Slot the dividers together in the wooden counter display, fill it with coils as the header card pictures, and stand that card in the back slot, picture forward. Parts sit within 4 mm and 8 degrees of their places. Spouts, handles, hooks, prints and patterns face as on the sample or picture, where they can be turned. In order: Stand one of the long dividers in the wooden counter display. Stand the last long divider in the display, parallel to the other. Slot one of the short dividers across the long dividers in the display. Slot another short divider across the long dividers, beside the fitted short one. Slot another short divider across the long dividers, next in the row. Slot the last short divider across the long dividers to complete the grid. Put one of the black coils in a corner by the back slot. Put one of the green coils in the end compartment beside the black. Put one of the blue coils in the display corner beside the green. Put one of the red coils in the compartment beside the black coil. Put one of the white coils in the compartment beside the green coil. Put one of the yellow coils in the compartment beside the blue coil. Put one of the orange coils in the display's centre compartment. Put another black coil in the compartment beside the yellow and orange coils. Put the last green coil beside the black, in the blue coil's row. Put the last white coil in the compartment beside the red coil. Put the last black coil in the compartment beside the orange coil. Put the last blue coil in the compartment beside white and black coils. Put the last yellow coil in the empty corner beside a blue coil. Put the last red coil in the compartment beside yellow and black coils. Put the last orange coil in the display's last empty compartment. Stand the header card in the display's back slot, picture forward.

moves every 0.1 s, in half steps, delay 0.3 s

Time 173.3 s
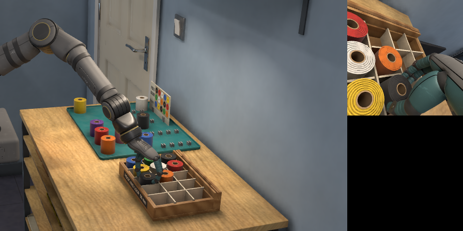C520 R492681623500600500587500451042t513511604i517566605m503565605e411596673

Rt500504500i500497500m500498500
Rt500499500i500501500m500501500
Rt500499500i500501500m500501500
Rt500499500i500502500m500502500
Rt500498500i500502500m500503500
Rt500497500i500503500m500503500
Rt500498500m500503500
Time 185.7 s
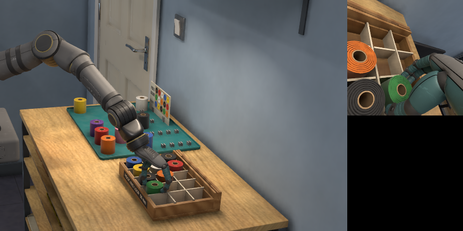C520 R497681611500600500589500455050t512507604i518570605m503569605e415603664

R502442526502502500500t500497500i500504500m500504500
R503444565503504497500
R504462602505506497500
R506482626505508497500e479482585
R508496634507508496500e479494592
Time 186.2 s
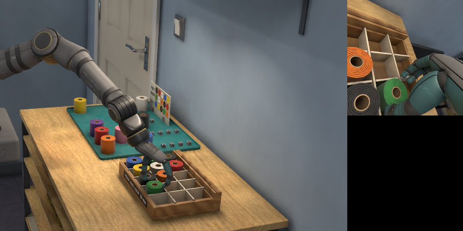C520 R498676612500600500589500455053t512506604i518572605m503572605e414601665

R507502638507508496500e479502592
R507504638507508496500e476506586
R507504638507510496500
R507506638507510496500
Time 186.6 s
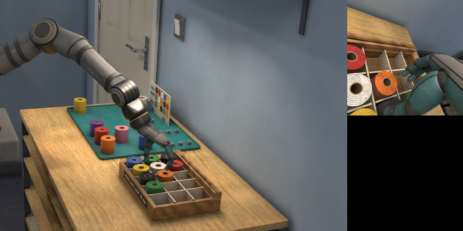C520 R499671634503600504587499451058t512504604i518574605m503574605e410597682

R507506638507508494500
R507504638507508494500
R506504636507508494500
R507504638507508496500
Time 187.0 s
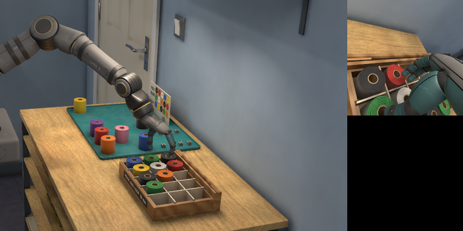C520 R500672654505600507585499447058t512504604i518574605m503574605e407599693

R507504638507508496500
R509504638507508496500
R508504636507510494500e478556553
R506504636507510494500e480558546
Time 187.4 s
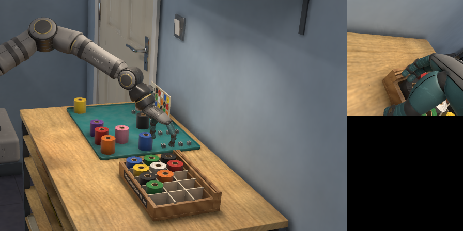C520 R501673678509599511582499443058t512504604i518574605m503574605e401604705

R507506638509508494500e486558536
R507506638509508496500
R508504636509508496500
R507504622507508496500
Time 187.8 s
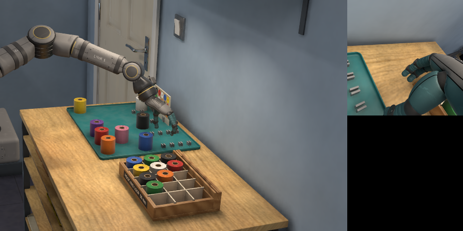C520 R502674704513598514578499438058t512504604i518574605m503574605e397615715

R506502601505506497500
R502504569503504497500
R501500537
hold
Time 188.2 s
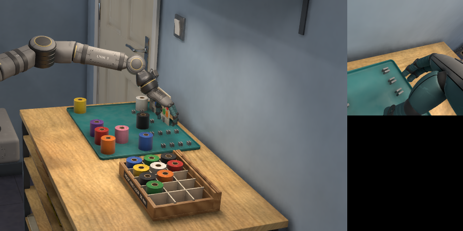C520 R504674724516597518576500435058t512504604i518574605m503574605e398621717

R500498502
hold
hold
hold
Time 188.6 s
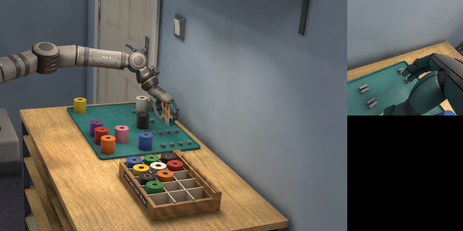C520 R504675733517597519574500433058t512504604i518574605m503574605e400625715

hold
hold
R499500496
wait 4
R501498498 B500506500
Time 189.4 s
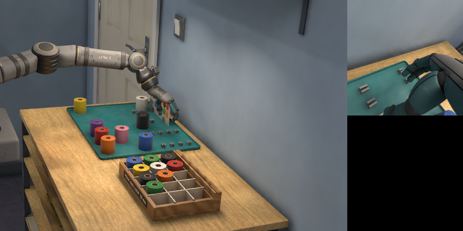C520 R504675733517597519575500433058t512504604i518574605m503574605e400625716

B500517500
B500531500
B500543500
B500553500
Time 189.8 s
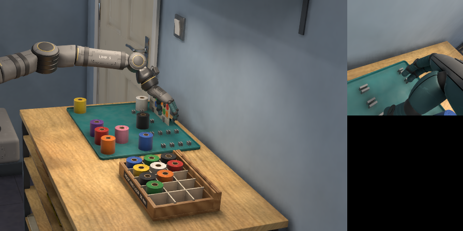C520 R503675734517597519575500433058t512504604i518574605m503574605e399625716

B500560500
B500565500
B500568500
B501568500
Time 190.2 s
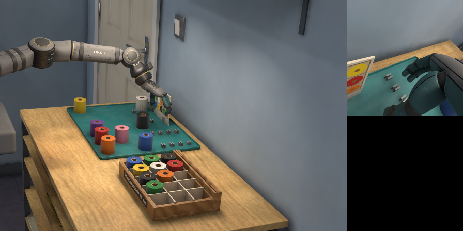C520 R496675751517597519575500433058t512504604i518574605m503574605e393625731

B501565501
B500560501
B500553500
B500543500
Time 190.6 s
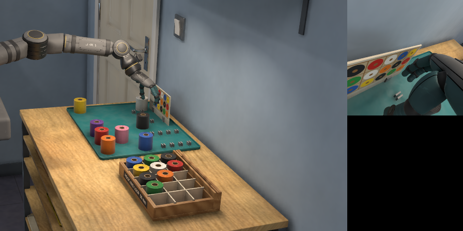C520 R485675777517597519575500433058t512504604i518574605m503574605e382625756

B500531500
B500518500
hold
hold
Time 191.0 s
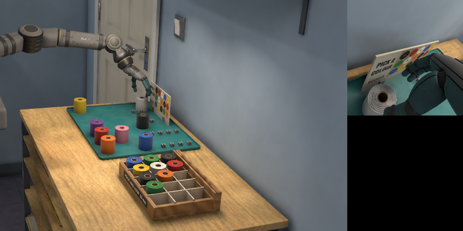C520 R476675797517597519575500433058t512504604i518574605m503574605e372625779

hold
hold
hold
hold
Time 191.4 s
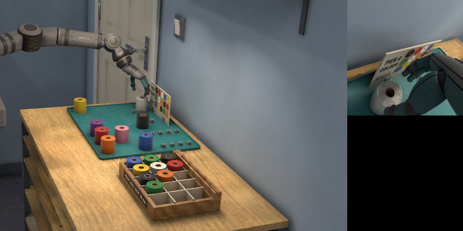C520 R476675798517597519575500433058t512504604i518574605m503574605e372625780

hold
R506514501
R513528503t500503500i500497500m501497500
R513542503t500505500i500494500m501495500
R510544500t500505500m500495500
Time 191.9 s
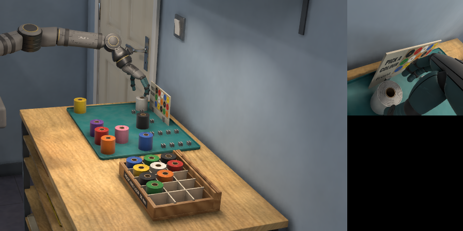C520 R476675798517597519575500433058t512504604i518574605m503574605e372625780

R504530499t500505500i500495500m500495500
Rt500505500i500495500m500495500
Ri500495500m500495500
Rt500499500i499500500m500495500
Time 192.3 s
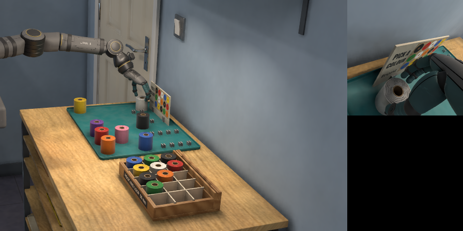C520 R478682799517597519575500433047t512509604i518569605m504569605e375630778

Rt500504500i500498500m500499500
Rt501512499i500494499m500499499
Rt501518498i500490499m500497499
Rm500495499
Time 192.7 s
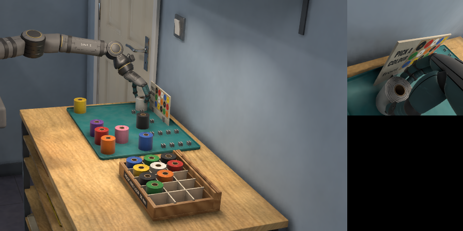C520 R478682799517597519575500433045t513509605i518567605m504565605e375630778

R500488498t501517497i499488498m500493499
R500464498
R501436485
R501412463502498500500
R502416432502496500500
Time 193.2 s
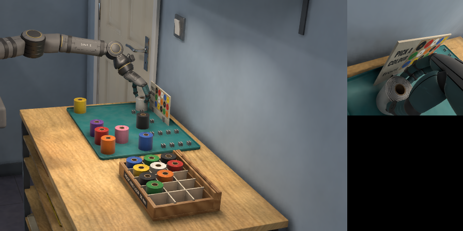C520 R478682799517597519575500433042t513512605i518566605m503566605e375629778

R501436403500496500500
R501464385500494500500
R500482372498494500500e489448490
R501492368500494500500e498452482
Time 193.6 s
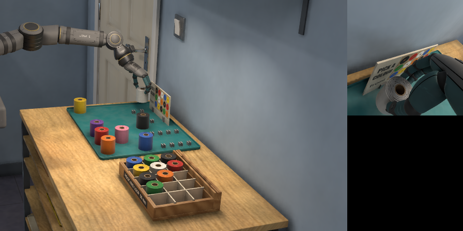C520 R478670794517597520575500434042t513511604i518566605m503565605e373622779

R501494368500494500500
R501494368500494500500
R501496368498494500500t500517497
R501496368498494500500
